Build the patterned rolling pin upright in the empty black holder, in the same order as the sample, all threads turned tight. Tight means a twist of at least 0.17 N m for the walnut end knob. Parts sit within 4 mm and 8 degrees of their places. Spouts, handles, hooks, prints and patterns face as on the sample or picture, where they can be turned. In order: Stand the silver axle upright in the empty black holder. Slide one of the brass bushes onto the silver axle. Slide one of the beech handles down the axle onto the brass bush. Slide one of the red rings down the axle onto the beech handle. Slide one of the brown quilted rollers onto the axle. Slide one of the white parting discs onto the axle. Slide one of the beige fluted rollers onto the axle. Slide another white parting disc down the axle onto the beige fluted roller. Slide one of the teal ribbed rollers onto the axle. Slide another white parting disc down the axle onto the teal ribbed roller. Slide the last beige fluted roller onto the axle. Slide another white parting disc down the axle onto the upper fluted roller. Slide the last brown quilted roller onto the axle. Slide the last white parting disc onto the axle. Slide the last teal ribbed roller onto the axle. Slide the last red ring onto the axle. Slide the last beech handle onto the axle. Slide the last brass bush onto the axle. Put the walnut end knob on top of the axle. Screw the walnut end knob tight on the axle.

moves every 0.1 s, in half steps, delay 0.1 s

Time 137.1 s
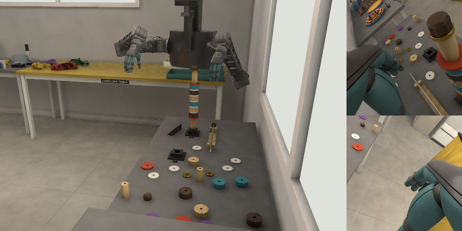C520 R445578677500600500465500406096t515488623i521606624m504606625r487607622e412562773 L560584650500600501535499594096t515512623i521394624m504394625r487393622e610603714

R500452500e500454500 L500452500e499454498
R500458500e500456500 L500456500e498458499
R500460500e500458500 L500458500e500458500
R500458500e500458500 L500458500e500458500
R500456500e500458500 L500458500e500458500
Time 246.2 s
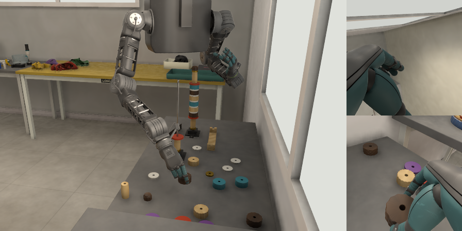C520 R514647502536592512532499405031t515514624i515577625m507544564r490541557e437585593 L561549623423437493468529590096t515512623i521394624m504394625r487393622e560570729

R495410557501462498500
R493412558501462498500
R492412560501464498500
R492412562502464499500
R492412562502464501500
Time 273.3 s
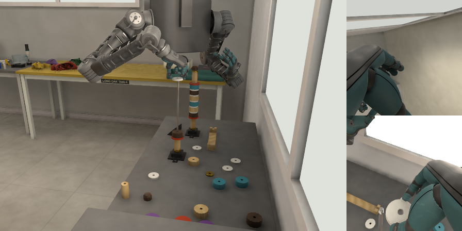C520 R508569570502592538600501492027t516516625i514573626m507544567r490541560e409565583 L561549623423437493468529590096t515512623i521394624m504394625r487393622e559570729

R500500500t501506499i501495499
Rm500500501
Rt501507499r500500501
R501500504e503508505
R502500509
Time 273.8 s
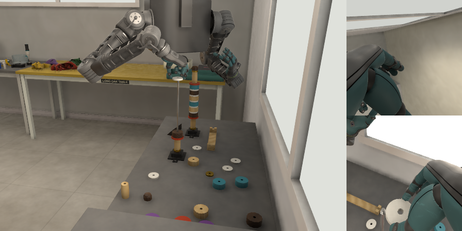C520 R508568570502592538600501491027t516516624i515573625m507544568r490541560e410565584 L561549623423437493468529590096t515512623i521394624m504394625r487393622e559570729

R501500513
R501500513
R501500511t500507499i501493499
R501500511t500508499r500500499
R501500511m500500499
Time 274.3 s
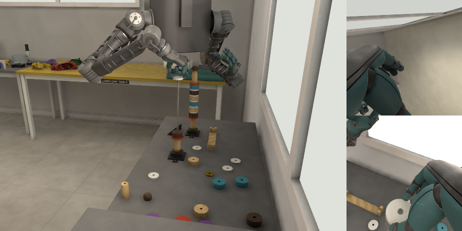C520 R508568573502592538600501491027t516516624i515573625m507544568r490541560e409566584 L561549623423437493468529590096t515512623i521394624m504394625r487393622e559570729

R501502513t500507499
R503502513
R501500511
R501500511
R502500509
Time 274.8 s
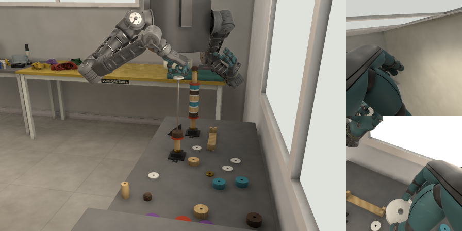C520 R509569576502592538600501492027t516516624i515573625m507544567r490541559e409566585 L561549623423437493468529590096t515512623i521394624m504394625r487393622e559570729

R502502507
R501504504
R499506502
R500506500
R500504500502500501500
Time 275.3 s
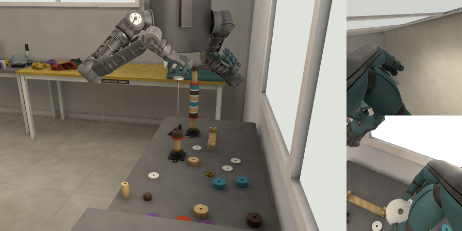C520 R509570577502592538600501492027t516516624i515573625m507544567r490541559e409566586 L561549623423437493468529590096t515512623i521394624m504394625r487393622e559570729

R500504500
R500504500
R500504500
R500504500
R500504500
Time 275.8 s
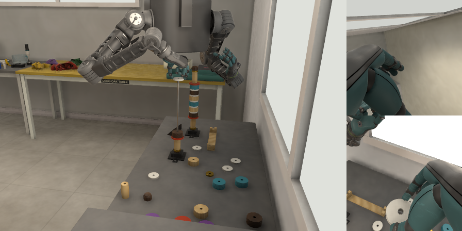C520 R509571577502592539600501492027t516516624i515573625m507544567r490541559e408567586 L561549623423437493468529590096t515512623i521394624m504394625r487393622e559570729

R500504500
R500506500
R500508500
hold
R500502500
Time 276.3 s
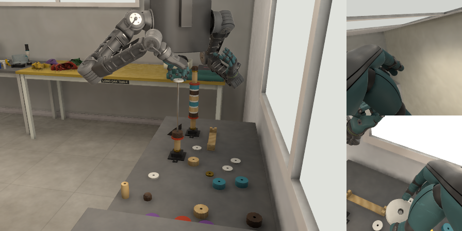C520 R509572577502592539600501492027t516516624i515573625m507544567r490541559e408567587 L561549623423437493468529590096t515512623i521394624m504394625r487393622e559570729

hold
hold
R500512500
R500524500
R500542500
R500556500
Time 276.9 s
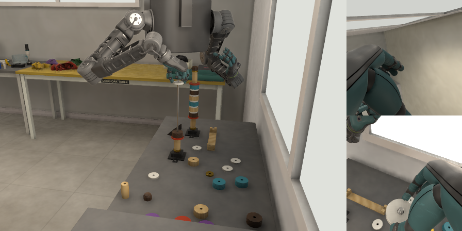C520 R509578577502592539600501492027t516516624i515573625m507544567r490541559e407568589 L561549623423437493468529590096t515512623i521394624m504394625r487393622e559570729

R500574500
R500586500
R500592500
R500592500
R500594500498500501500
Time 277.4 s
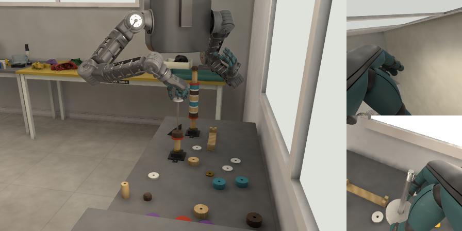C520 R509600577502592539600501492027t516516624i515573625m507544567r490541559e405571597 L561549623423437493468529590096t515512623i521394624m504394625r487393622e559570729

R500594500
R500592500
R498588499500500500500
R500578500
R500568500
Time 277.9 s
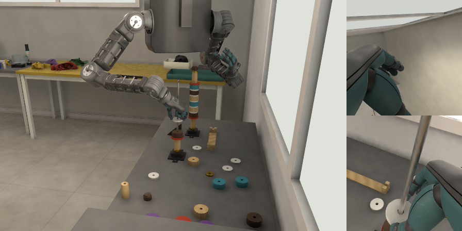C520 R509624577501592539600502492027t516516624i515573625m507544567r490541559e407576603 L561549623423437493468529590096t515512623i521394624m504394625r487393622e559570729

R501554498
R500540500
R500526500
R498516499
hold
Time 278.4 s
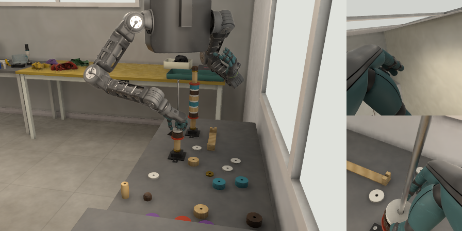C520 R509634577501592539600502492027t516516624i515573625m507544567r490541559e409578605 L561549623423437493468529590096t515512623i521394624m504394625r487393622e559570729

hold
hold
Rt500503500i500496500
Rt501500500i500499500
Rt500498500i500502500
Rt500496500i500504500
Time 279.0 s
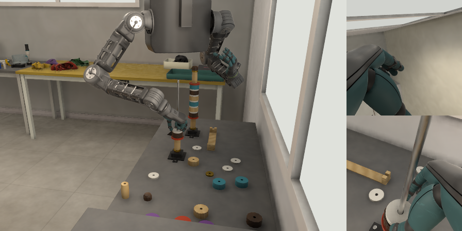C520 R509634577501592539600502492029t516515624i515574626m507544567r490541559e409578605 L561549623423437493468529590096t515512623i521394624m504394625r487393622e559570729

Rt499490500i500513500m500500502r500500502
Rt499482500i500523499m500500504r500499504
Rt500477499i501527498m500500506r500499505
Rr500499504
Rm500500503
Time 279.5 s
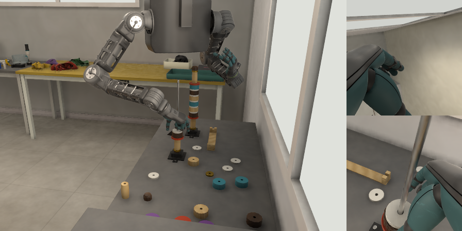C520 R509634577501592539600502492068t515491624i515604624m507544572r490540564e409578605 L561549623423437493468529590096t515512623i521394624m504394625r487393622e559570729

Rt500497499
Rm500500501r500500501
R500498492t499514501i499490502
R501496473t499516501i499489501
R505496452t500515501i500486501
R512502433500498500500t500502500i500497500
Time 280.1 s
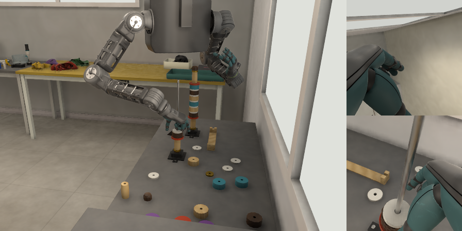C520 R509634573502592539600502492053t515502624i515595625m507544574r490540566e411578602 L561549623423437493468529590096t515512623i521394624m504394625r487393622e559570729

R522516425500496500500t501512500i501486500m500500499r500500498
R536532435500494500500t500505500i500497500m499500500r499500500
R548548451500492500500t500515499i500487500m500500499r500500499
R555558465498490499500t500496500i500502500m500500501r500500501
R555566471499494498500t500495500i500502500
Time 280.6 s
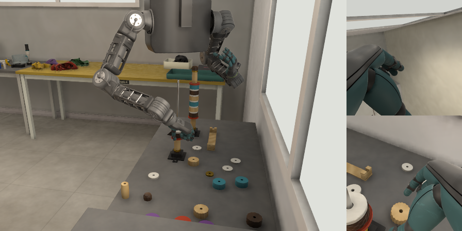C520 R517642557500592539600502497034t515514624i515583626m506544573r490540565e429582592 L561549623423437493468529590096t515512623i521394624m504394625r487393622e559570729

R550570476499500498500
R538568483498504499500
R521556491498504499500
R507540496
R501518498
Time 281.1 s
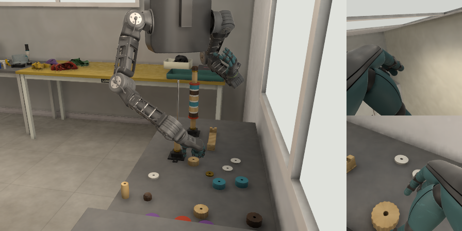C520 R527659552501592539600500497043t515507624i515587626m506544574r490540566e444585590 L561549623423437493468529590096t515512623i521394624m504394625r487393622e559570729

hold
hold
R498506506
R500510515
R502518523
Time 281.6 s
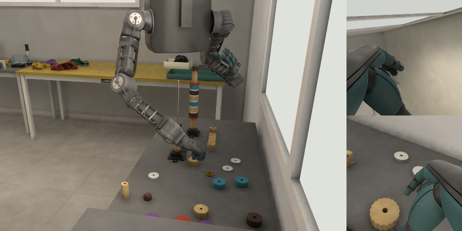C520 R527661552501592538600500497043t515507624i515587626m506544574r490540566e444585591 L561549623423437493468529590096t515512623i521394624m504394625r487393622e559570729

R501522527
R500526525
R499522518
R499518510
R501512504
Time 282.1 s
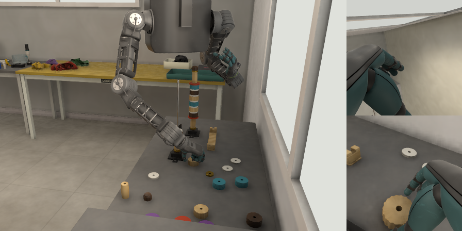C520 R527666558501592538600500497043t515507624i515587626m506544574r490540566e444587594 L561549623423437493468529590096t515512623i521394624m504394625r487393622e559570729

hold
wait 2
Rt500505500i500496500
hold
Ri500496500
Rt500504500i500496500
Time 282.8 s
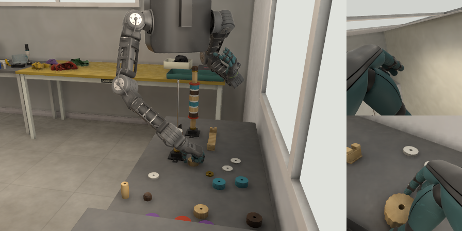C520 R527667558501592538600500497038t515510624i515584626m506544574r490540566e445587594 L561549623423437493468529590096t515512623i521394624m504394625r487393622e559570729

Ri500495500
Rt500503500
Rt500503500i500495500
Rt500504500i500495500
Rt500501500i500498500
Rt500506499i500495499m500500499r500500499
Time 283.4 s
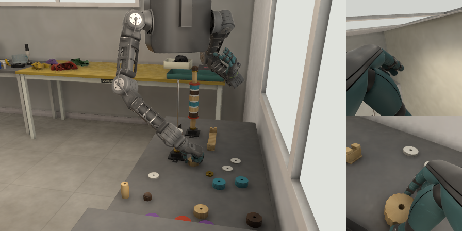C520 R527667558501592538600500497032t515514624i515578626m506544574r490540566e445587594 L561549623423437493468529590096t515512623i521394624m504394625r487393622e559570729

Rt501510499i501490499m500500497r500500497
Rt501512498i501489498
Rt501513498i501487498m500500497r500500497
Rm500500497r500500497
Rm500500497
Rt501512499m500500497r500500497
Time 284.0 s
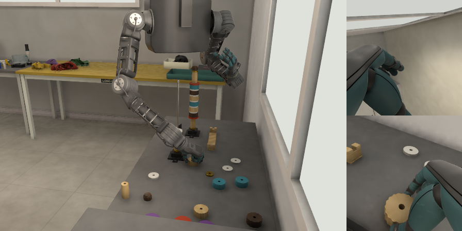C520 R527667558501592538600500497030t515515624i515577625m506544569r490540561e445587594 L561549623423437493468529590096t515512623i521394624m504394625r487393622e559570729

hold
R500498500m500500497r500501497
R498478499500502500500
R495454495500504500500
R487428486500508500500m500500497r500501498
R480410476500514500500
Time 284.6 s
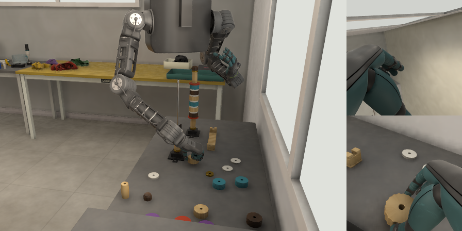C520 R527661558502592538600500495030t515515624i515577625m506544565r490541557e439586594 L561549623423437493468529590096t515512623i521394624m504394625r487393622e559570729

R470404465500520500500
R465406460500524500500
R462408457501526498500
R462410457502526499500
R462410457502526501500
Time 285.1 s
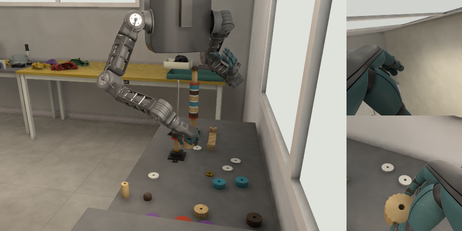C520 R518635548510593537597500475030t515515624i515577625m506544563r490542556e423581594 L561549623423437493468529590096t515512623i521394624m504394625r487393622e559570729

R462410457500524500500
R462410457500524500500
R462410457500524500500
R464408457501522498500
R465412460501520498500
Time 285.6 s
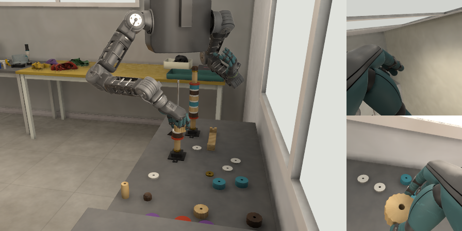C520 R508611536518593533588500453030t515515624i515577625m506544563r490542556e412574592 L561549623423437493468529590096t515512623i521394624m504394625r487393622e559570729

R471428468502518501500
R481448476502512501500
R490472489500506500500
hold
hold
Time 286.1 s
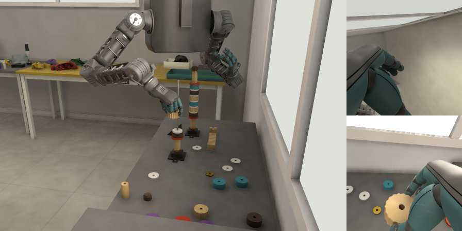C520 R503596530522592531582500443030t515515624i515577625m506544563r490542556e409570590 L561549623423437493468529590096t515512623i521394624m504394625r487393622e559570729

hold
B499500499
Rt500513498m500501500r500501500 B493504494
B481511486
B468518476
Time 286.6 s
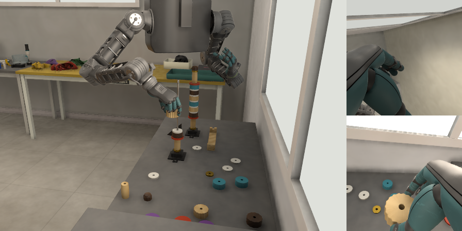C520 R501596533523592531581499442030t514515624i515577625m506545563r490543556e409570595 L561549625423437495470529591096t515512623i521394624m504394625r487393622e562570732

B457523468
B450525462
B447525461
B450522463
B457517469
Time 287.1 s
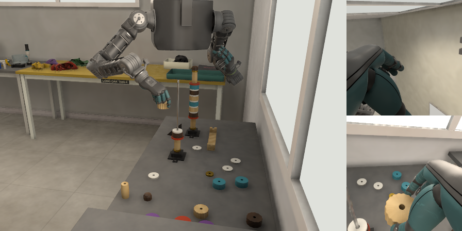C520 R489597565527592528573500431030t514515624i515577625m506545563r490543556e406570638 L561549648423437505483529594096t515512623i521394624m504394625r487393622e575570753

B468512477
B482506487
R502498494
hold
hold
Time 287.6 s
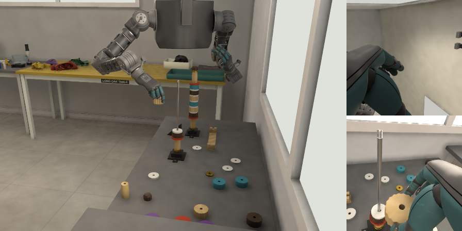C520 R485596575528592526569499428030t514515624i515577625m506545563r490543556e405570652 L561549655423437508487529595096t515512623i521394624m504394625r487393622e580570759

hold
hold
hold
hold
hold
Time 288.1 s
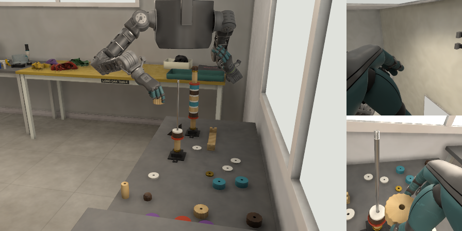C520 R485596575528592526570500428030t514515624i515577625m506545563r490543556e405570652 L561549655423437508487529595096t515512623i521394624m504394625r487393622e580570759

R505482497500506500500
R512460495500512500500
R515436490500520500500
R518420488500524500500
R520412489500528500500
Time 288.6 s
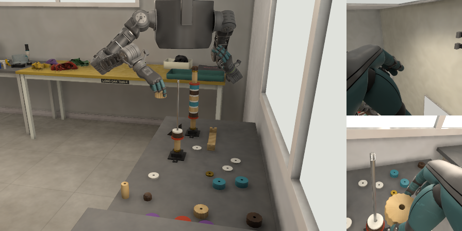C520 R489584573531592522559500420030t514515624i515577625m506545563r490543556e405568649 L561549655423437508487529595096t515512623i521394624m504394625r487393622e580570759

R523414492500528500500
R530428498500526500500
R536446503500520500500
R539468510500512500500
R534486513
